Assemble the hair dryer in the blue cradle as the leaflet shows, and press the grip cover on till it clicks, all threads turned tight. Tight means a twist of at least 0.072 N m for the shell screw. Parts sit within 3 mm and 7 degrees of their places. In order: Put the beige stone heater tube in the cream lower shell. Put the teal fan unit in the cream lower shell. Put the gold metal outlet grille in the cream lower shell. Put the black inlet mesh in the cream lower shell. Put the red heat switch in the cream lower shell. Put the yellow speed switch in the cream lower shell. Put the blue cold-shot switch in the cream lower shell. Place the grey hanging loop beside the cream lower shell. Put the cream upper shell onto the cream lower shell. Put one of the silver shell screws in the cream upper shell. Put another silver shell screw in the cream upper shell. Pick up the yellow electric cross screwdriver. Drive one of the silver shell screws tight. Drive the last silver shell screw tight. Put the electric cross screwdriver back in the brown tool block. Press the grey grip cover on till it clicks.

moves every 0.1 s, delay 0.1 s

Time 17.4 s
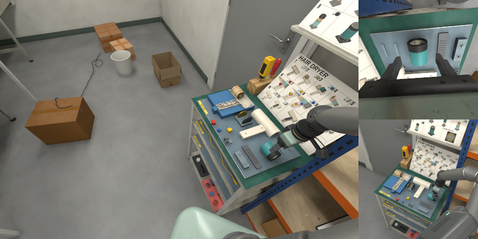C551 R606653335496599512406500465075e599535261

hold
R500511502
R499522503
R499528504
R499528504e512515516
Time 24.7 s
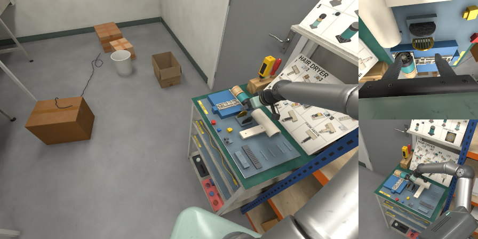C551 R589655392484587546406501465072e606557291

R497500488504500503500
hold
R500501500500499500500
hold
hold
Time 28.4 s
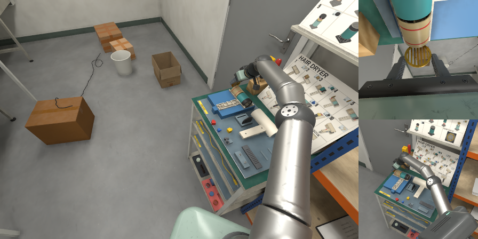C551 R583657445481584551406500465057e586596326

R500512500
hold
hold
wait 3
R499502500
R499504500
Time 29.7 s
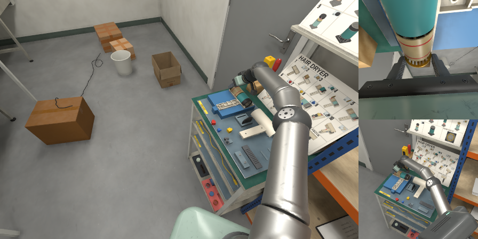C551 R583664445481584551406500465057e586600327

R500505500
R500505500
R500504500
hold
R500501500
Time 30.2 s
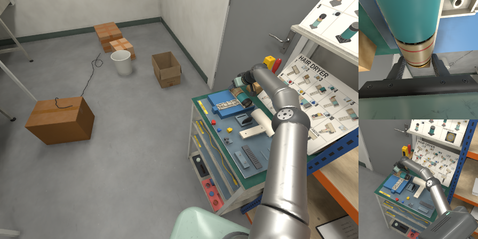C551 R583666445481584551406500465057e586601327

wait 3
R500501500500500500510
R500501500500500500508
hold
hold
R500499500
R500490498
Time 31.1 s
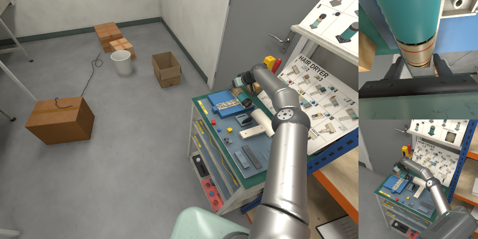C551 R583666445481584551406500465065e586601327

R501480494499500499500
R502475480495500498500
R504478464491500497506
R506483452489500496500e519455476
R506490446487500495500e516459475
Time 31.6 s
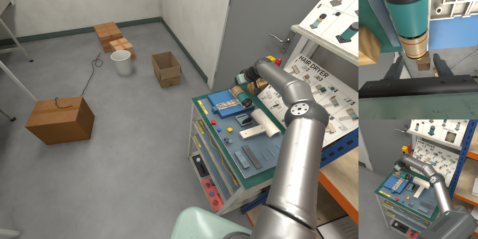C551 R584657437483588545406500465067e591587321

R505494445485500495500
R505496444485500495500
R505498444485500495500
R506500443484500495500
R505501445485500495500
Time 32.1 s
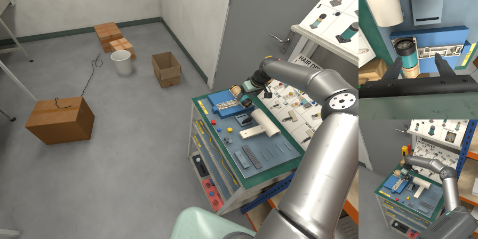C551 R587654407493597522406501465071e596567309

R505501449486500495500
R504500460490500497500
R503501473493500498500e503492490
R502501486e503498496
hold
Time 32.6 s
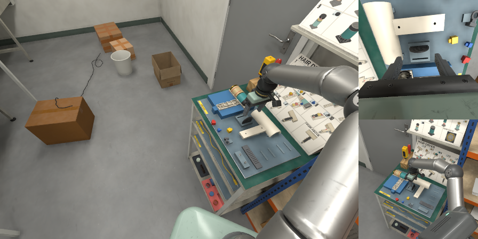C551 R590654383500600501406500466071e595556301

hold
hold
R499510500
R499521500
R500527500
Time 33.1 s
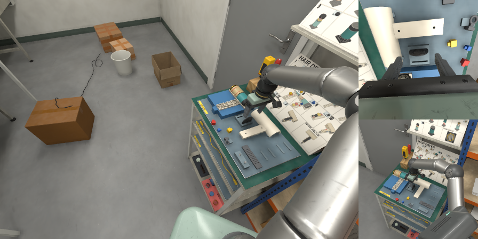C551 R590656382500600500406500465071e596557301

R500527500
R500522500
R500516500
R500508500
hold
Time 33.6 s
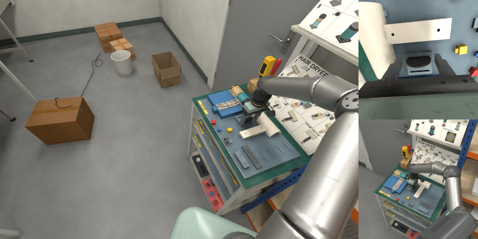C551 R590668382500600500406500465071e596563305

hold
R500500500500500500483
hold
hold
hold
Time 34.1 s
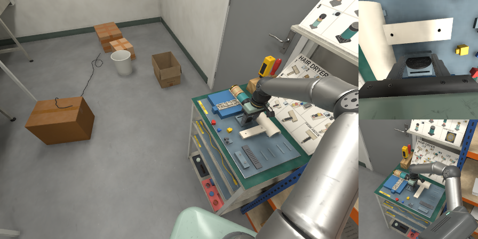C551 R590669382500600500406500465058e597563305

hold
R500500500500500500496
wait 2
R500489501
R501478503
R504472515
R508473529
R511479540
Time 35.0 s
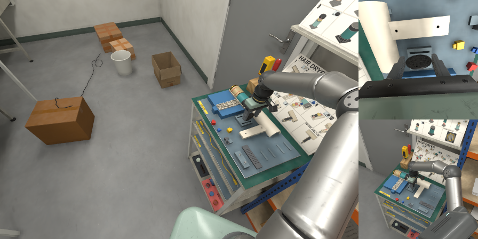C551 R591661385500600500406500465057e595561305

R513486546e492534528
R512500543
R510513533
R506519519
R503520507
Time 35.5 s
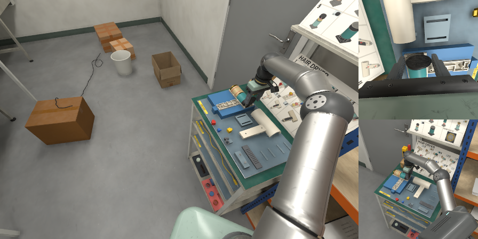C551 R596657406499600499406499465057e590578318

R501512501
R499504500
hold
hold
hold
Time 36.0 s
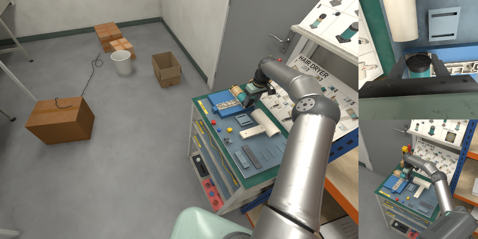C551 R597662408500600500406500465057e590582320

R500502500
R500504500
R500505500
R500505500
R500505500
R500504500
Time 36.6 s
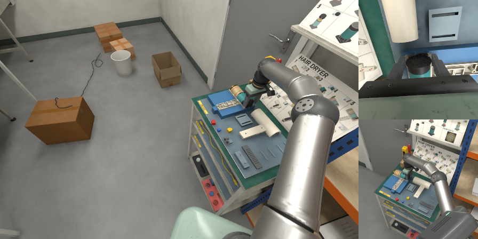C551 R597664408500600500406500465057e590583321

R500504500
R501504500
R500505500
R500504500
R500503500
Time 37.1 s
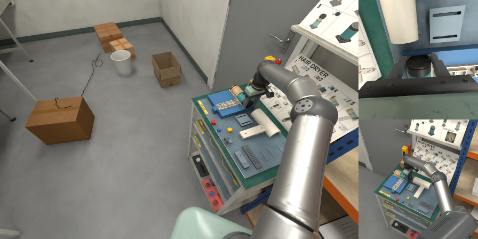C551 R597667408500600500406500465057e590584321

hold
hold
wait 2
R500501500500500500510
R500501500500500500508
R500500500
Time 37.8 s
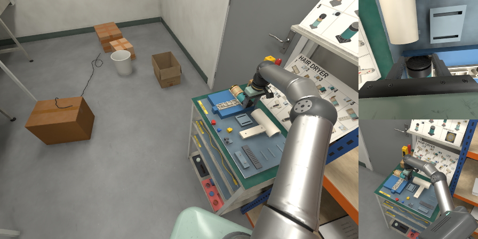C551 R597668408500600500406500465068e590585321

hold
R500494500
R500483500
R493475497500501500500
R482473492500503500500
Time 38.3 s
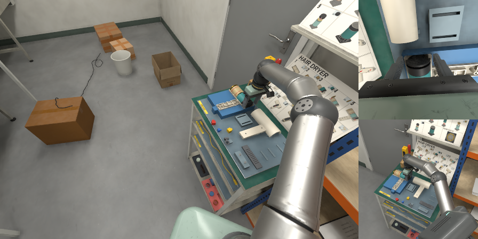C551 R597664408500600500406500465065e590583321

R470480486500505500467
R460489481500507500500e495469487
R454497478500509500500
R452502478500510501500
R453506478499509501500
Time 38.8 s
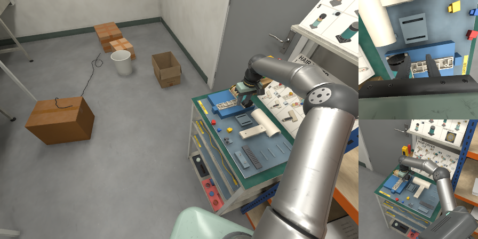C551 R579656400501600501403501476032e586567314

R454508479499509500500
R454509479500509500500
R456510479500509500500
R463510482500507501500
R473508488500504501500e491496501
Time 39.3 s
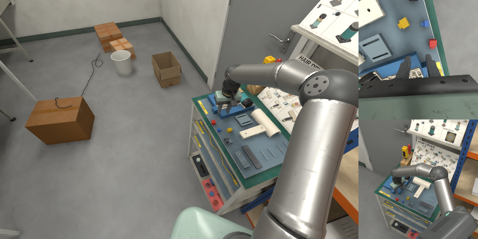C551 R554660388500600500400500494032e576556312

R484505493499502500500e496500502
R493502497
hold
hold
hold
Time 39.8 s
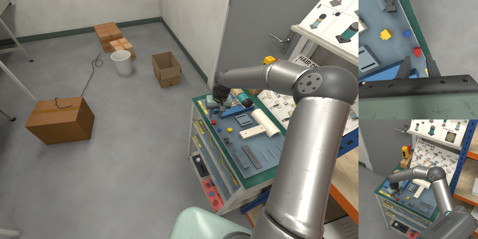C551 R546663384500600500400500498032e573556313

R500508500
R500516500
R500521499500501500500
R501520499
R500517500
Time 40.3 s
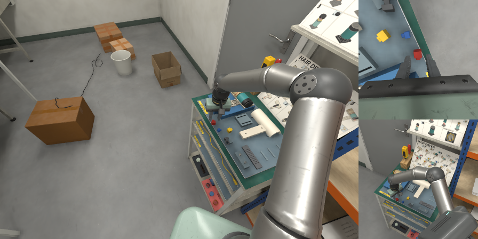C551 R546669384500600499400500499032e573558315

R500512500
R500506500
hold
hold
R500500500500500500482
